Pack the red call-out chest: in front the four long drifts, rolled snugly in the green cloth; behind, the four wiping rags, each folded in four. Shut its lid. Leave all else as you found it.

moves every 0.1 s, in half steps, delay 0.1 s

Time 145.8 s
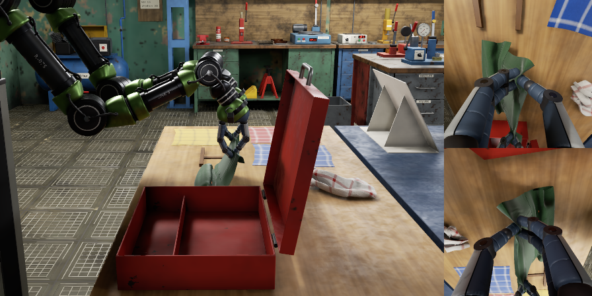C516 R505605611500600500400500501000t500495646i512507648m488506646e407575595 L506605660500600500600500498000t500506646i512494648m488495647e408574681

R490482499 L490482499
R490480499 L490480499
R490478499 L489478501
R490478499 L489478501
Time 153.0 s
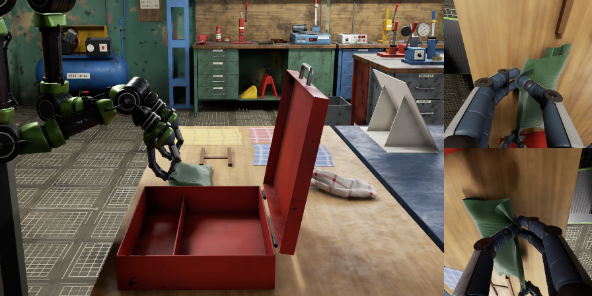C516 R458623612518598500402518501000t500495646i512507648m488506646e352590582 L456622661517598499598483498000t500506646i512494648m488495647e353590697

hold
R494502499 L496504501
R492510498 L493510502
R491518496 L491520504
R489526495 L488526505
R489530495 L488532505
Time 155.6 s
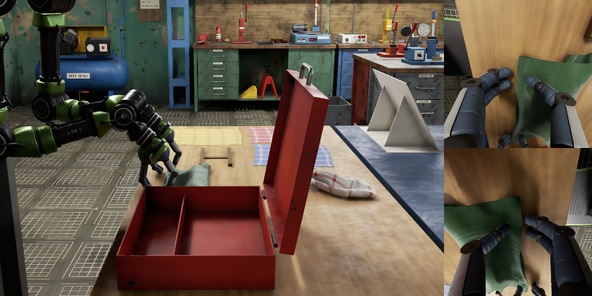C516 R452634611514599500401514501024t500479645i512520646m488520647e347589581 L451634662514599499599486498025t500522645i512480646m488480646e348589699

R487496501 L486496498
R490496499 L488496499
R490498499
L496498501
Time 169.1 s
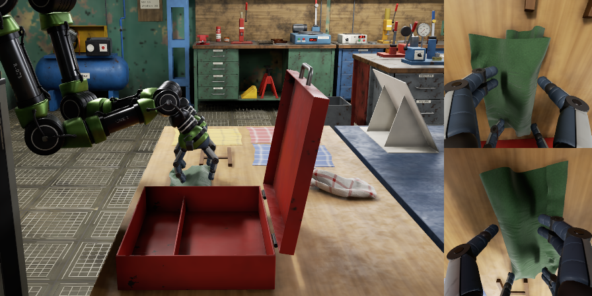C516 R479628620505600500400505502066t500458645i512541646m488541647e378587592 L477627655505600500600495499066t500542645i512459646m488459646e377588687

R500538500501500504500 L500538500501500504500
R500532500 L500532500
R498526500 L500526500
L498518500
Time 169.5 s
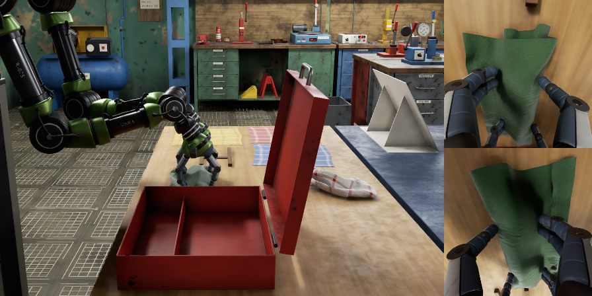C516 R480633620500600500400500502066t500457645i512541646m488541647e380586592 L477633655500600500600500499067t500543645i512459646m488459646e379587686

R496508499
hold
Rm500501500
hold
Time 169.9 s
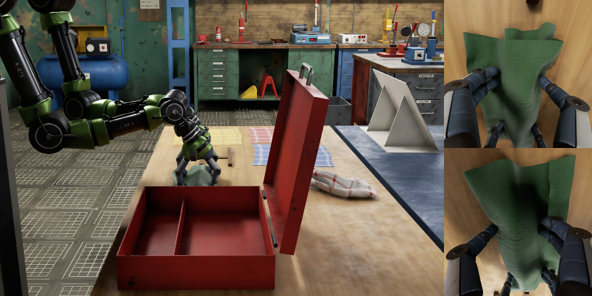C516 R480635620500600500400500502067t500457645i512541646m488541646e380586592 L477635655500600500600500499067t500543645i512459646m488459646e379587686

hold
Rt500509500i500492500m500492500 Lt500491500i500509500m500509500
Rt500512500i500488500m500488500 Lt500488500i500512500m500512500
Rt500512500i500488500m500488500 Lt500488500i500512500m500512500
Rt500512500i500488500m500488500 Lt500488500i500512500m500512500
Rt500505500i500488500m500496500 Lt500488500i500511500m500511500
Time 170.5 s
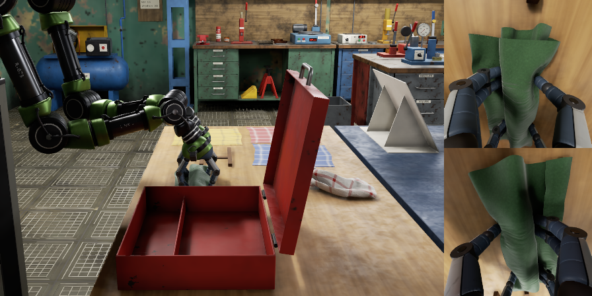C516 R479635620500600500400500502052t500464646i512533646m488534646e380586592 L477635654500600500600500499050t500535646i512468646m488468646e379587686

Rt500500499i500492500m500501500 Lt500500499i500512500m500512500
Rt500514496i500490498m500490498 Lt500492498i500505499m500505499
Rt500528491i500481494m500480495 Lt500478493i500515496m500515496
R500506500t500538485i500473490m500472491 Lt500465486i500523491m500524491
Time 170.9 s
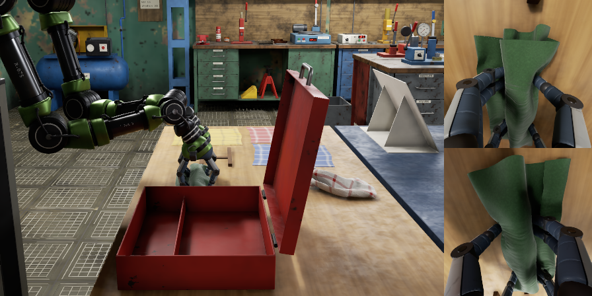C516 R479635620500600500400500502049t500465645i512530647m488532646e380586592 L477635655500600500600500499043t500534646i512474647m488473647e379587686

Rt500533486i500474491m500473491 Lt500473490i500520493m500519493
Rt500524490i500478493m500477493 Lt500484495i500514496m500513496
Rt500517495i500481495m500481495 Lt500491499i500510498m500509498
Rt500513497i500485496m500485496 Lt500494500i500507499m500507499
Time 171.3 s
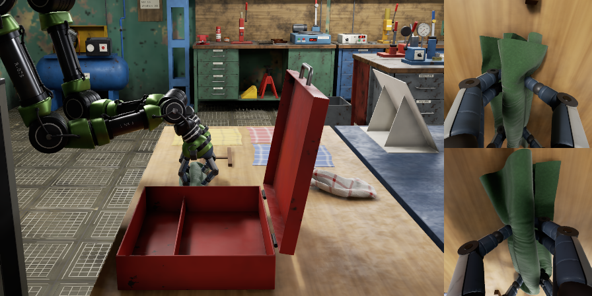C516 R480634620501600500400501502018t500485639i512519643m488521644e381586592 L477634655501600500600499499017t500516640i512482644m488482644e379587686

Rt500515496i500485496m500484496 Lt500492499i500508499m500508499
Rt500517494i500484495m500483495 Lt500490498i500510498m500509498
Rt500518493i500483494m500482494 Lt500489497i500511497m500510497
Rt500519492i500482493m500481493 Lt500488496i500512497m500512497
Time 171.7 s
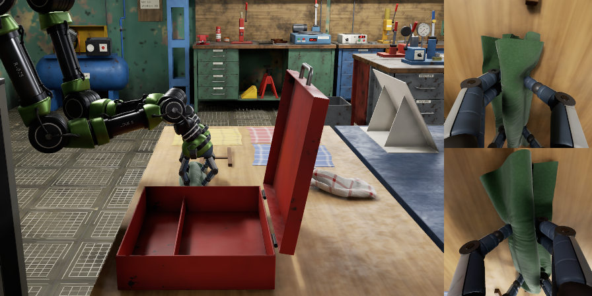C516 R480633620501600500400501502017t500484641i512517644m488520645e381586592 L477633655501600500600499499017t500516642i512482645m488482645e379587686

Rt500520492i500481493m500480493 Lt500487495i500513496m500512496
Rt500521491 Lt500486495m500513496
Ri500480493 Lt500485494i500514495m500514495
Rt500522490i500479492m500479492 Li500515495
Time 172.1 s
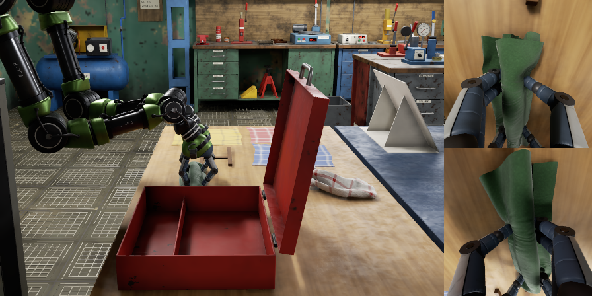C516 R480633620501600500400501502017t500484641i512517644m488519645e381586592 L477633655501600500600499499016t500516642i512483645m488482645e379587686

Rt500523490m500478492 Lt500484494m500515495
Rt500524489i500478491m500477491 Lt500483493i500516494
Li500517494m500516494
Lt500482492m500517494
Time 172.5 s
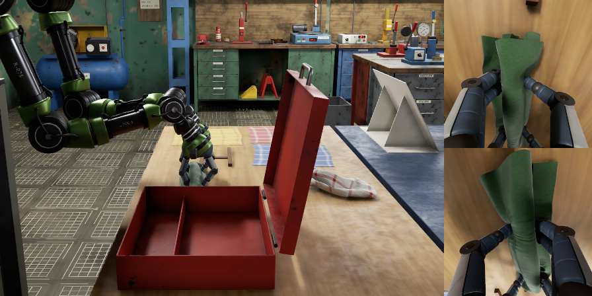C516 R480633620501600500400501502017t500484641i512517645m488519645e381586592 L477633655501600500600499499016t500516642i512483645m488483645e380587686

Lt500481492i500518494
Lt500480491i500518493m500518493
Li500519493
Lt500479490i500520492m500519492
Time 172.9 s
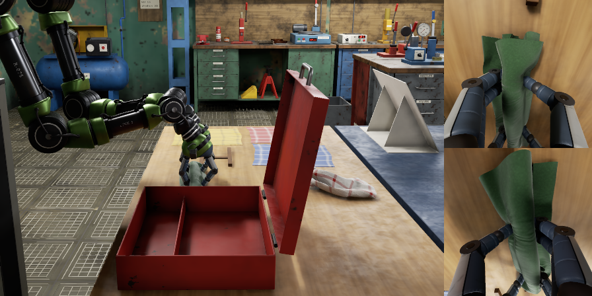C516 R480633620501600500400501501017t500484641i512517645m488519645e381586592 L477633655501600500600499499015t500515642i512483645m488483645e380587686

Lm500520492
Ri500477491 Lt500478490i500521492
Lt500477489i500521491m500521491
Li500522491m500522491
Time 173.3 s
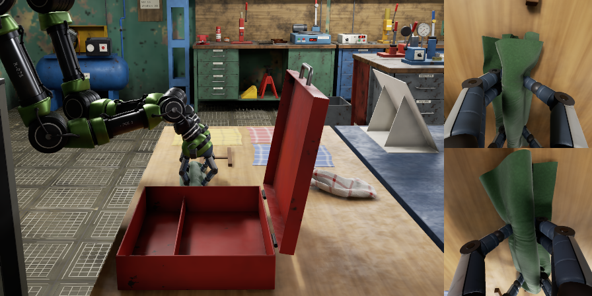C516 R480633620501600500400501501016t500485641i512517645m488519645e381586592 L477633655501600500600499499015t500515642i512483645m488483645e380587686

Rm500477491 Lt500476488
R496518499 L498514500i500523490m500523490
R496516499 L498512500t500475487
R496512499 L498508500
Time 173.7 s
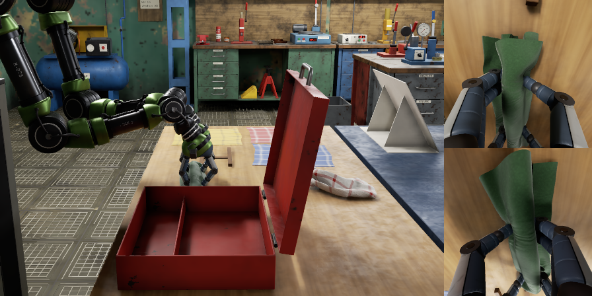C516 R480633620501600500400501501016t500484641i512517645m488519645e381586592 L477633655501600500600499499014t500515642i512483645m488483645e380587686

R496506499t500524488 L496502499
R496502499 L496498499
R496498499 L496494499i500523490
R496492499i500477490 L498490500
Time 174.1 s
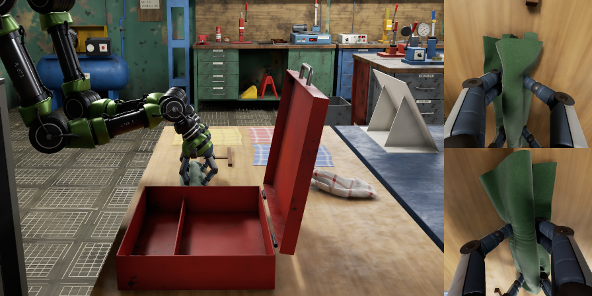C516 R480633620500600500400500502016t500484641i512517645m488518645e381586592 L477633655500600500600500499014t500515642i512484645m488484645e380587686

R496488499 L498486500m500523490
R498484500t500525488 L498482500
R500482500m500477490 L498480500t500478488i500521490m500522490
R502482500i500476489m500476490 L502480500t500483491m500520491
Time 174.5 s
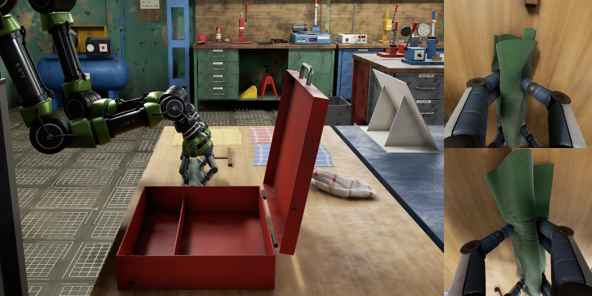C516 R480632620500600500400500502016t500485641i512517646m488519645e380586592 L477632655500600500600500499000t500506638i512492643m488489644e379587686

R502482500t500491505i500501501m500502501 L504480499
R502484500t500503501i500490497m500491498 L502480499i500516493
R502486500t500516493i500481492m500481493 L500482500t500482491m500520491
R500490500t500529484i500474488m500474489 L500486500i500516493
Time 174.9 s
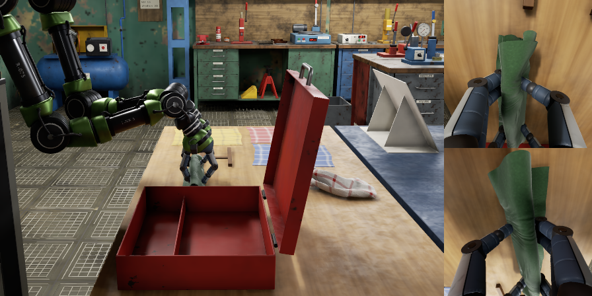C516 R480629620500600500400500502018t500483644i512516646m488518646e381586593 L478629655500600500600500498000t500505639i512493642m488490644e380587686

Rm500475489 Lt500481490i500517492m500521490
Rt500524487 Lt500481489i500518491
Rt500522488
Ri500481490m500476489 Lt500480489i500518491
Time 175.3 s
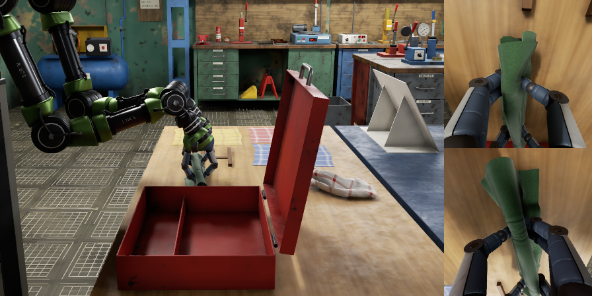C516 R481628620500600500400500501005t500490641i512508644m488515645e382586593 L478628655500600500600500499000t500505640i512493643m488490645e381587686

Lm500522489
hold
R498498501t500523487 Lt500480488i500519490
Ri500480490
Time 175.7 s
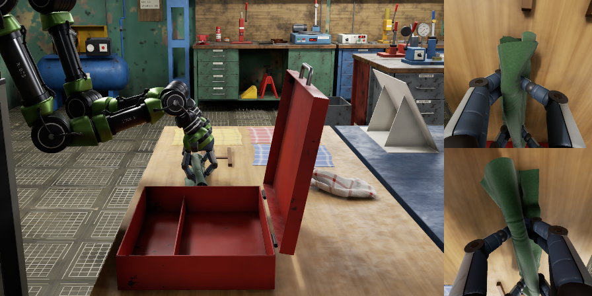C516 R481628620500600500400500501004t500490641i512508644m488514645e382586593 L478628655500600500600500499000t500505640i512493644m488490645e381587686

Lm500523488
R498496501 L496494499
R496492501 L496490499
R494486500m500476489 L495484497
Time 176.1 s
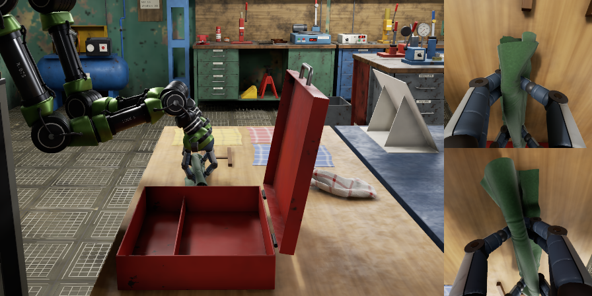C516 R480628620500600500400500501004t500490641i512508645m488514645e382586593 L478628655500600500600500498000t500505640i512493644m488490645e381587686

R492478498 L493476496
R488470497 L491468496t500480488
R486466497t500524487 L489466495
R484464496500500502500i500480489 L487466495500500502500
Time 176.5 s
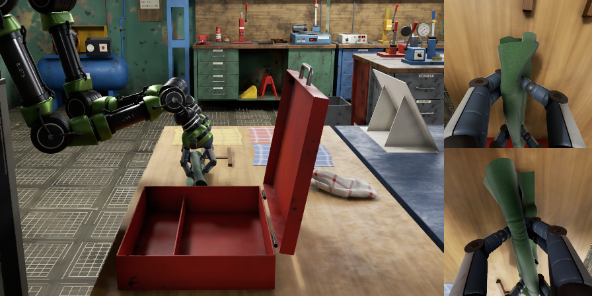C516 R479625619500600500400500501004t500490641i512508645m488514645e381586592 L477625654500600500600500499000t500505640i512493644m488490645e381587685

R484466498499500504500 L487466495499500504500
R484466498500500508500t500524486i500479489m500476489 L487466495498500508500
R484468498501502511500 L484468496499500510500
R482470497500502515500 L484468496498500514500
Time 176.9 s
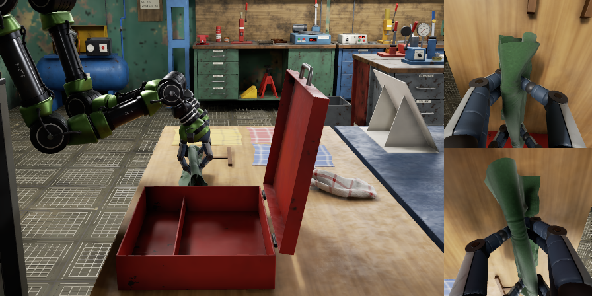C516 R477621618497600500400497501004t500490642i512508645m488513646e381586592 L476620654498600500600502498000t500505640i512493644m488489645e381586685

R478470496500502515500m500476488 L483470496500500515500
R478472498500500515500 L481472495500500515500
R480476499501500513500i500478488 L483476496501500513500
R484480500499500510500m500476488 L486480497499498510500
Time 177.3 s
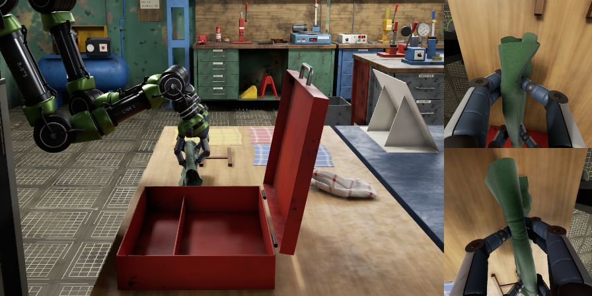C516 R474617618490599500401490501003t500490642i512508645m488513646e383586593 L473616653490600501599510498000t500505640i512493644m488489645e384586684

hold
L494492499
R496494501t500525486 Li500519490
hold
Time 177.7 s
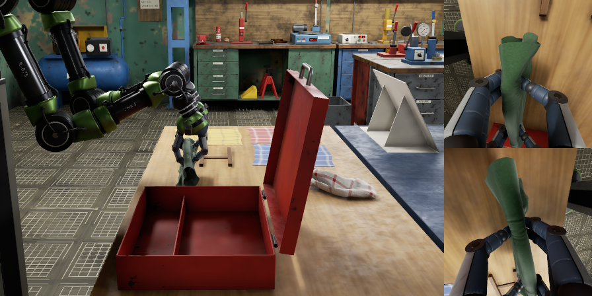C516 R472615618486599500401486501003t500490642i512508645m488513646e384585593 L472615653487599500599513499000t500505640i512493644m488489646e386585683

hold
Rt500525485m500476488
hold
hold
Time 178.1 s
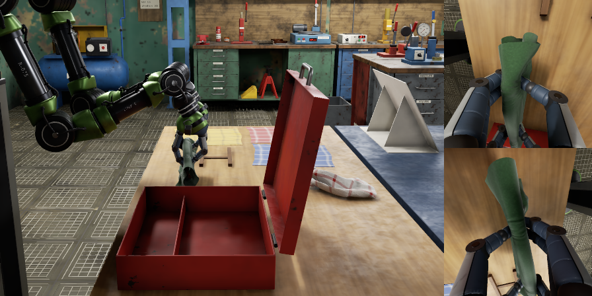C516 R472615618486599500401486501003t500490642i512508645m488512646e384585593 L472615653486599500599514499000t500505640i512493644m488489646e386585683

hold
hold
hold
hold
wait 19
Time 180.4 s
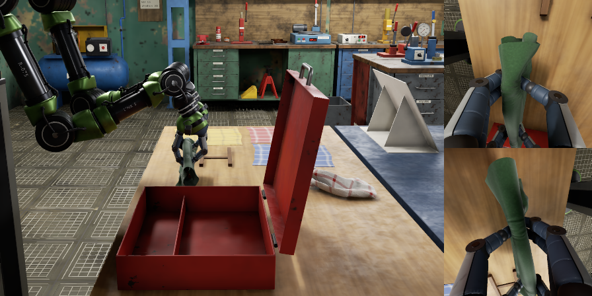C516 R472615618486599500401486501003t500490642i512508645m488512646e384585593 L472615653486599500599514499000t500505640i512493644m488489646e386585683

hold
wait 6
R502500500 L500500498
R504506501500502498500 L505506497
R510514501499502496500 L509514496499500498500
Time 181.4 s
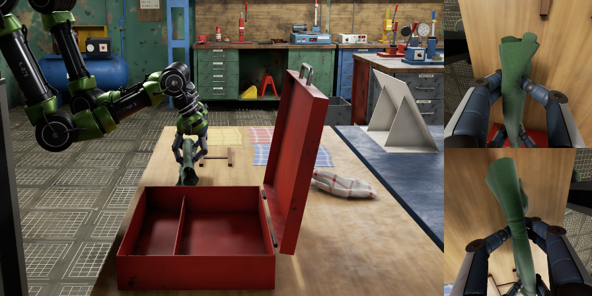C516 R472615618486599500401486501003t500490642i512508645m488513646e384585593 L472615653486599500599514499000t500505640i512493644m488489646e386585683

R515520500 L513520497499500496500
R517524498500500494500 L517524496500500494500
R519526499500500494500 L519526497500500494500
R521524499500500494500 L521524497500500494500
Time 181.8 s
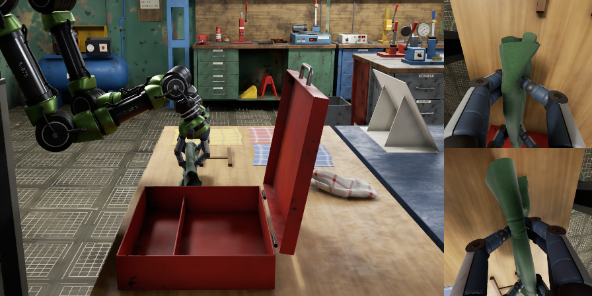C516 R475619617487599500401487501003t500490642i512508645m488513646e384585593 L474618652488599500599512498000t500505640i512493644m488489646e386585683

R523524500500502494500 L521522497500500494500
R525520500500502492500 L523522498498498491500
R524522502500502492500 L523520498498498491500
R524520502500500492500 L525520500498498491500
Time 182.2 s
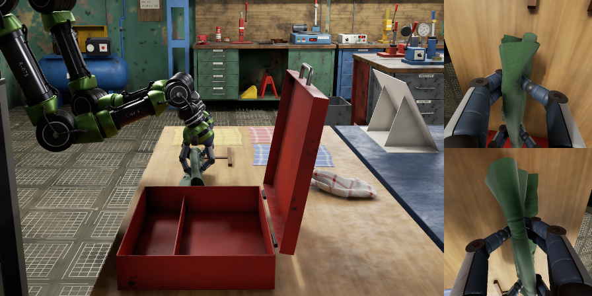C516 R478623617491600500400491501003t500490642i512508645m488513646e385585593 L478623652491600500600509498000t500505640i512493644m488490646e386585683

R524520502500500492500 L525518500500500492500
R526518503500500492500 L527520499500500492500
R527518501500502492500 L527520499500500492500
R527518501500502492500 L527520499
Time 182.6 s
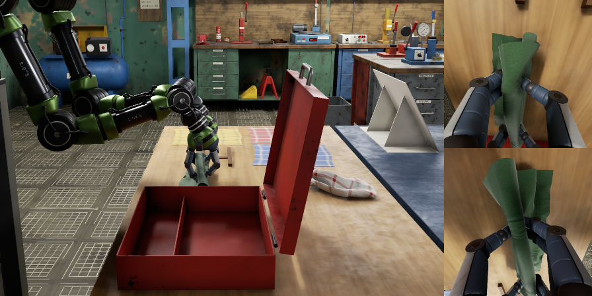C516 R483627617494600500400494501003t500490642i512508645m488513646e386585593 L482626652495600500600505498000t500505640i512493644m488489646e387584683

R527520501500502492500 L525518498498500493500
R522524502 L523514498500500494500
R518526501499502496500 L519512499500498494500
hold
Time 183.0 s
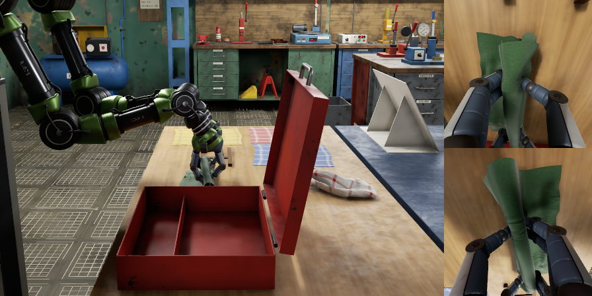C516 R487628617499600500400499501003t500490642i512509645m488513646e388584593 L486630652498600500600502498000t500505640i512493644m488490645e389584683

L509502498
Rt500524486
hold
R498522500502500500500 L500498498500500500500
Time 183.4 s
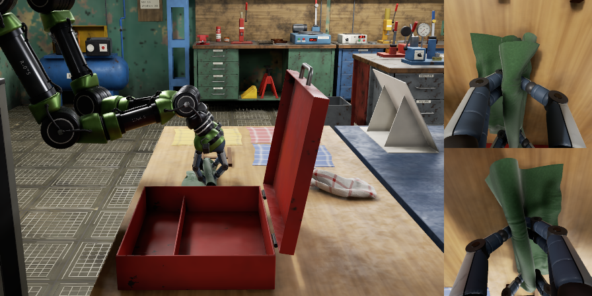C516 R489629617500600499400500501004t500491641i512509645m488514646e389583594 L488631652500600500600500499000t500505640i512493644m488490645e390583683

hold
hold
R498522501
hold
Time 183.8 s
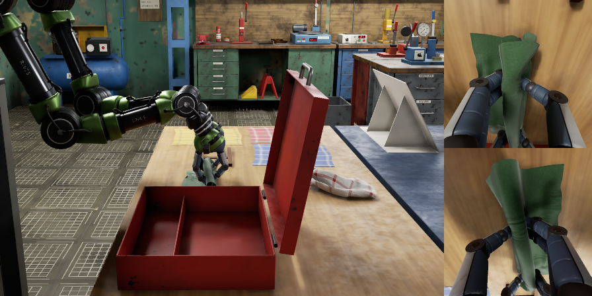C516 R489629617500600500400500501004t500491642i512510645m488514646e389584594 L488631652500600500600500498000t500505640i512493644m488490645e390583683

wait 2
Ri500477488m500475488 L500502498m500522489
Rt500512494i500488494m500486494 Lt500492495i500508496m500511494
Rt500492502i500508500m500504499 Lt500512503i500489501m500492500
Rt500478504i500520501m500515500 Lt500526505i500477502m500480501
Rt500475504i500521501m500516500 Lt500528505i500475502m500479501
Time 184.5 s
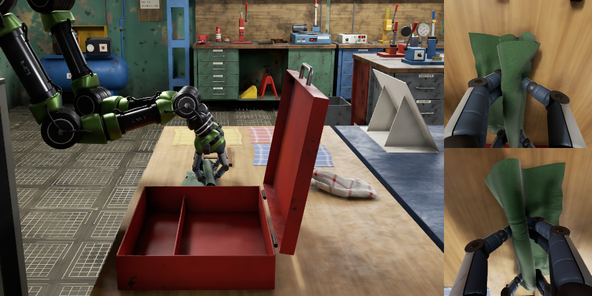C516 R489629617500600500400500501010t500488641i512514645m488517646e389584594 L488632652500600500600500498006t500510641i512489644m488486645e390584683

Rt500479503i500518501m500514501 L498498500t500525503i500479501m500482500
Rt500491501i500508500m500506500 Lt500509501i500492501m500493500
Rt500499500i500501500 Lt500501500i500499500m500499500
Rt500502500 Lt500496500i500502500
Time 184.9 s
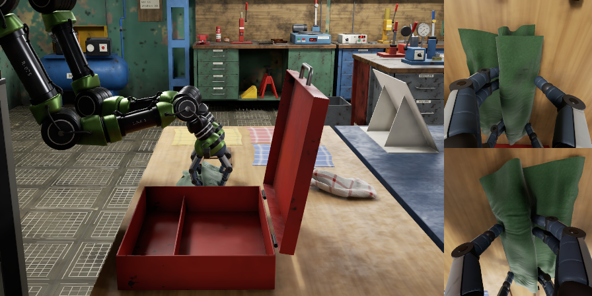C516 R489632617500600500400500501050t500465646i512533646m488531646e388584593 L488631652500600500600500499052t500536645i512467646m488467646e390584682

Rt500503500 Li500502500
hold
hold
hold
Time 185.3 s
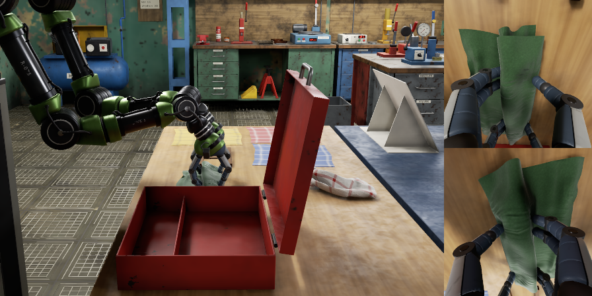C516 R489632617500600500400500501046t500468646i512532646m488531646e388584593 L488631652500600500600500499047t500532645i512469646m488469646e390584682

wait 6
R500500500 L500500500
R502502500 L500502500
R502504499 L502502500
R502504499 L502504500
R502506500 L502506500
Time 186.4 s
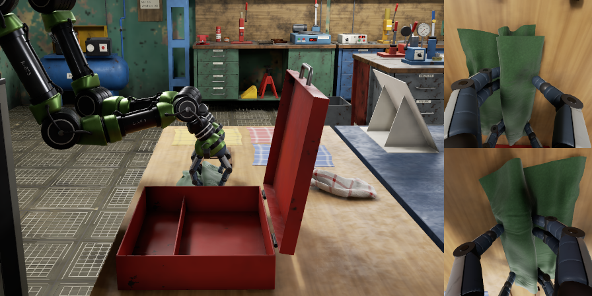C516 R489632617500600500400500501046t500468646i512532646m488531646e389584593 L488632652500600500600500499046t500532645i512469646m488469646e390583682

R500508500 L500510500
R498510500 L498512500
R498510500 L498512500
R498512500 L498512500
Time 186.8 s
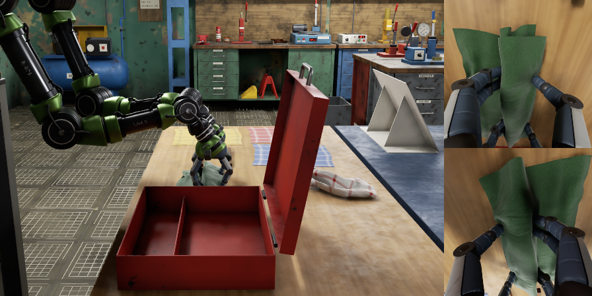C516 R490633617500600500400500501047t500468646i512532646m488531646e389584594 L489633652500600500600500499047t500533645i512469646m488469646e390583682

R498512500 L496510501
Rm500499501 L498508501
Rm500499500 Lt500499500
Rt500507499i500495500m500496500 L498502500t500498500
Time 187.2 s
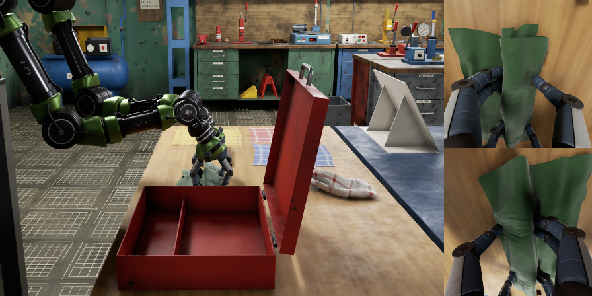C516 R490634617500600500400500501049t500466646i512532646m488533647e389584594 L489635652500600500600500499048t500533646i512469646m488469646e390583682

Rt500512498i500492499m500492499 L498502500t500497499i500502500m500502500
R496506501t500515496i500489498m500489498 Lt500493499i500505500m500504500
Rt500512497i500491498m500490498 Lt500491498i500506499m500506499
Rt500509498i500492499m500492499
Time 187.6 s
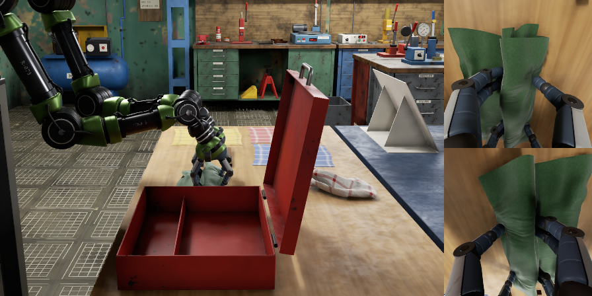C516 R490634617500600500400500501043t500470645i512530646m488532646e389584594 L489635652500600500600500499047t500533645i512469647m488469646e390583682

Rt500505500i500495500m500494500 Lt500493499
Rt500503500i500497500m500496500 Lt500496500i500504500m500504500
Rt500503500 Lt500497500m500503500
Rt500502500i500498500m500498499 Lt500498500i500502500m500502500
R498506500500500498500t500493501i500506501m500505500 L498502500500500498500t500506501i500494501m500494501
R498504500499500496500t500482502i500517501m500516501 L498502500499500496500t500517501i500483501m500484501
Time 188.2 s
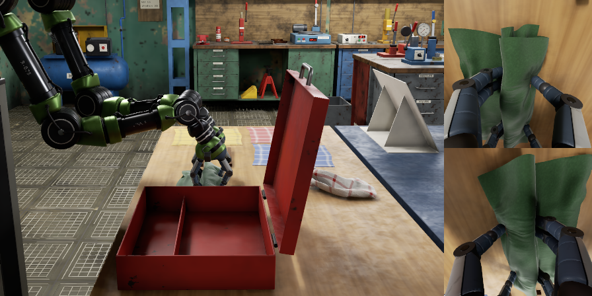C516 R490634617500600500400500501043t500470645i512530646m488531646e389584594 L489635652500600500600500499044t500531645i512470647m488469646e390583682

R498502500500500492500t500478500i500521500m500520500 L498500500500500492500t500521500i500479500m500479500
R496500501501500490500t500480500i500521500m500519500 L498500501501500490500i500479499m500480499
R496502501501500490500t500482499i500518499m500515499 L496500501501500488500t500509499i500483498m500484498
R494500500501500488500t500493499i500512499m500511499 L496498501499500487500i500487499m500489499
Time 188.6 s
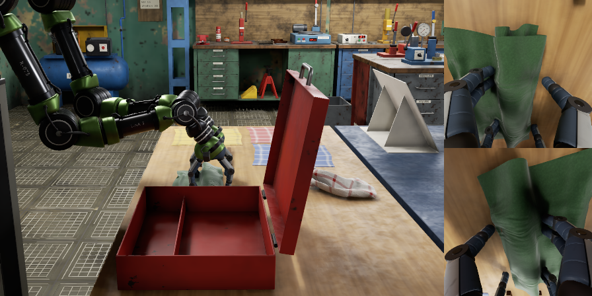C516 R490634617504600500400504501084t500449646i512549647m488550647e387584593 L489634652504600500600496499083t500551646i512451647m488450646e389584683

R492500500499500487500t500500499i500508499 L494498500499500487500i500491499
R492498500499500487500t500503500 L494496500499500487500
R490498499499500487500i500502500 L490496499499500487500i500498500m500499500
R488498499499500487500i500501500m500501500 L489496501499500487500i500501500m500500501
